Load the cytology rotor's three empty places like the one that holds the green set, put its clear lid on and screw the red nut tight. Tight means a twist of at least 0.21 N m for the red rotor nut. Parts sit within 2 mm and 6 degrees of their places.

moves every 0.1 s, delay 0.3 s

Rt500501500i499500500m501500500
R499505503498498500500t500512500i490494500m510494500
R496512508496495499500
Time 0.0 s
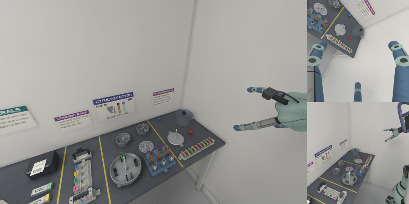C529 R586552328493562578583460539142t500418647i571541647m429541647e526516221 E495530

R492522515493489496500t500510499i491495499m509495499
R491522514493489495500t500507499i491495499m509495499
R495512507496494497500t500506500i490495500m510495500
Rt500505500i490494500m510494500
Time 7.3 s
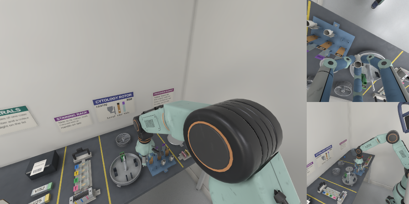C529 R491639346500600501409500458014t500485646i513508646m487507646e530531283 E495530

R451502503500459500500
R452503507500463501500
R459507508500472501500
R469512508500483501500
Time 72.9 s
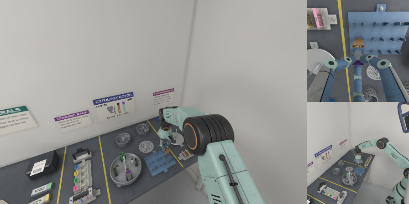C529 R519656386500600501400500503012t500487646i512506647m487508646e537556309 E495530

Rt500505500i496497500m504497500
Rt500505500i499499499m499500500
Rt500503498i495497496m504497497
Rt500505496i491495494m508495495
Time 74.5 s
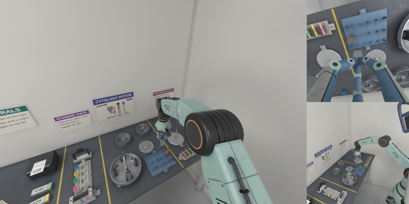C529 R514637383500600501405500530000t500492646i506503646m491505646e536548302 E495530

R457499475500547500500
R458500475500545500500
R459503476500537501500
R462506478499528501500
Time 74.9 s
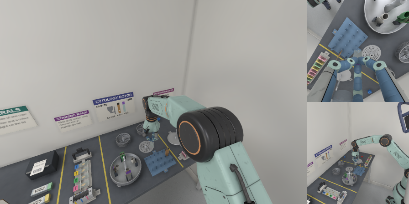C529 R496631373500600500444500583000t500492646i506503646m491505646e529543296 E495530

R473511485499516501500
R484516491500507500500
R494517497
R498516499
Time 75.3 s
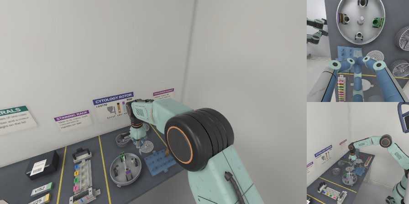C529 R478632362500600500497500600000t500492646i506503646m491505646e522542292 E495530

R500510500
hold
R501500500
hold
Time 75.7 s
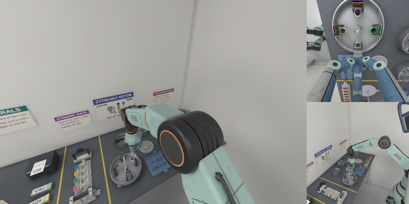C529 R474639360500600500503500600000t500492646i506503646m491505646e519544293 E495530

R500501501
R499504501500499500500
R499507501
R499507501
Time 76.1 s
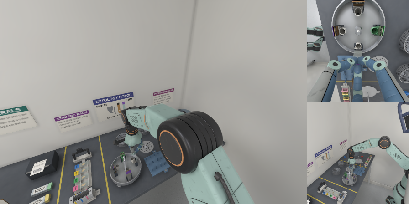C529 R474640360500600500503500600000t500492646i506503646m491505646e519545293 E495530

R500507500
R500506500
R500505500
R500503500
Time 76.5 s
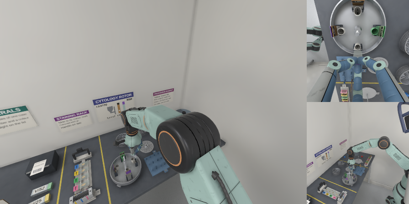C529 R474642360500600500503500600000t500492646i506503646m491505646e519546294 E495530

hold
hold
R500505500
R500510499
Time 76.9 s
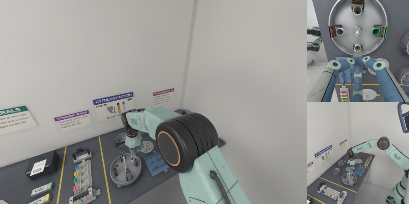C529 R474645360500600500503500600000t500492646i506503646m491505646e518547295 E495530

R500511499
R500511499
R501510500
R501509500
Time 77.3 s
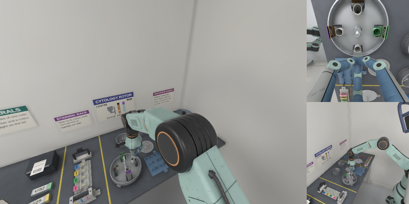C529 R474647360500600500503500600000t500492646i506503646m491505646e518547295 E495530

R500506500
R499504500
hold
hold
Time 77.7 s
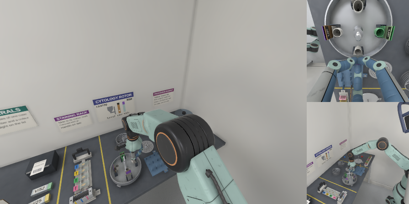C529 R474651360500600500503500600000t500492646i506503646m491505646e517549296 E495530

hold
Rt500504498i494496496m506497497
Rt500497500i501500499m500500499
Rt500490500i509505500m494504500
Rt500488500i511507500m491505500
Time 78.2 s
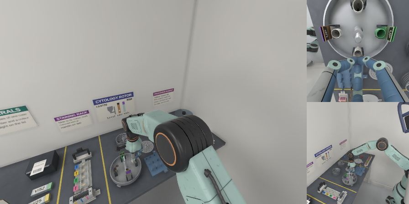C529 R474652360500600500503500600000t500492646i506503646m491505646e517549296 E495530

Ri510507501m492505501
Ri506504501
hold
hold
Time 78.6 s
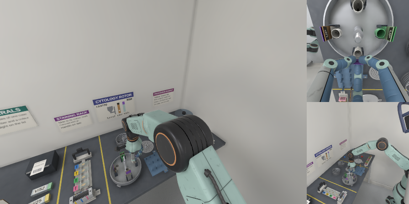C529 R474652360500600500503500600013t500484646i512506646m487507646e517549296 E495530

hold
hold
R500494500
R501483500
R508478503500496500500
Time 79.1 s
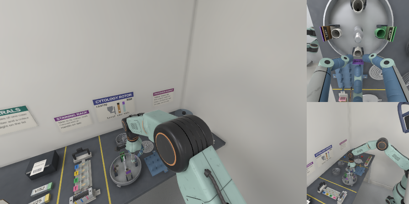C529 R474652360500600500503500600024t500480646i518510647m482510647e517549296 E495530

R522481507500490500500
R534487511500479500500
R542492514500465500500
R546496515500456500500
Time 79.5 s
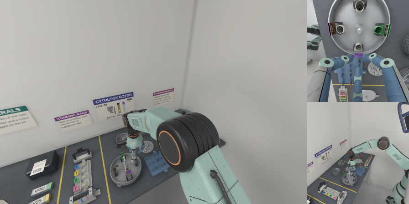C529 R476645361500600500498500600025t500480646i518510647m482510647e519547295 E495530

R547498515500452500500
R546500515500452500500
R547502515500451500500
R546506515500452500500
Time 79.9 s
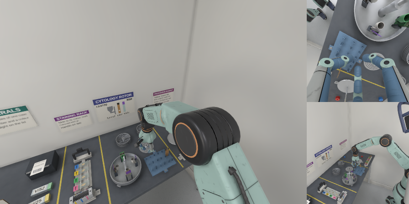C529 R492642366499600500454499589025t500480646i518510647m482510647e527543295 E495530

R545510515501456500500
R537516512501466500500
R525522508500480499500
R512524504500491499500
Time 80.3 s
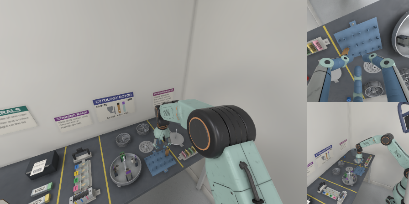C529 R515644373499600500404499529025t500480646i518510647m482510647e536542298 E495530

R504522501
R501514500
hold
R500501500
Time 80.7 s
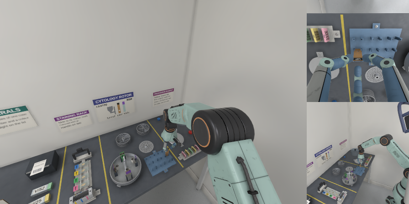C529 R524653377499600500400499503025t500480646i518510647m482510647e540547302 E495530

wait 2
Rt500504501i495497500m505497500
hold
Rt500505500i495497500m505497500
Rt500506500i495497500m505497500
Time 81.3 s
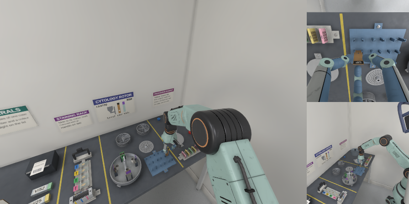C529 R525656377499600500400499503025t500480646i518510647m482510647e540548304 E495530

Rt500506500i495497500m505497500
Rt500506500i495497500m505497500
Rt500506499i494497499m506497499
Rt500506499i494497499m506497499
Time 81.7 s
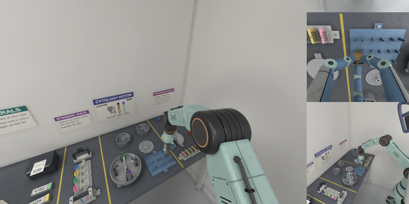C529 R524656377499600500400499503013t500485647i512507647m488507647e540548304 E495530

Rt500502499i497498498m504498498
Rt500504497i493496496m508495495
R500496500t500505497i493496495m509494494
R500487500t500506497i492497496
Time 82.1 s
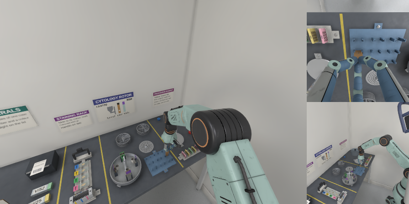C529 R525656377499600500400499503002t500492647i508504647m492505648e540548304 E495530

R499475500500502500500
R498465499500505500500
R490458497500514500500
R479454494500529500500
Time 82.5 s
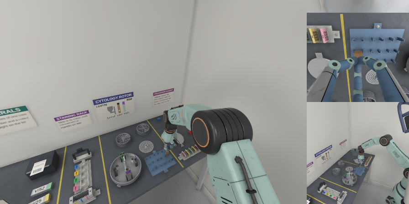C529 R525653377499600501400499503000t500492646i507503647m492504647e540547303 E495530

R467460489500540499500
R456471485499546499500
R449482484499549500500
R447492483500549500500
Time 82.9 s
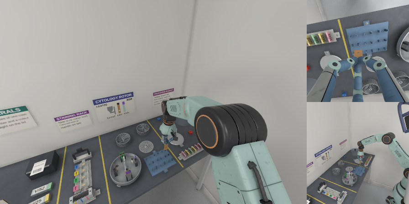C529 R520636375499600501404499527000t500492646i507503647m492504647e539540296 E495530

R447498483500548500500
R448501482500546501500
R453503484500538501500
R460503487500526501500
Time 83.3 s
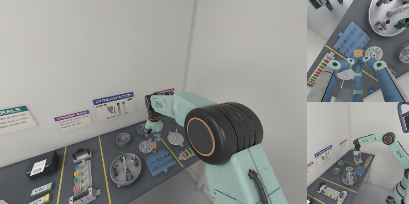C529 R502627369500600501437500578000t500492646i507503647m492504647e532538292 E495530

R470506490500515501500
R481509494500507501500
R489508497
Ri492499496m508494495
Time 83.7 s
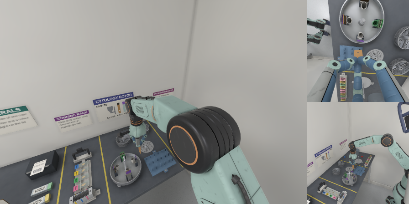C529 R478627361500600500497500600000t500492646i507503647m492504647e523540290 E495530

R500501499500500500500
hold
R500500500i493496496m509495495
R500501501
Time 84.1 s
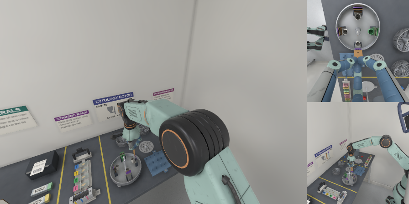C529 R473630359499600500503500600000t500492646i507503647m492504647e520542291 E495530

R501504501
R501507500
R501509500
R500512500
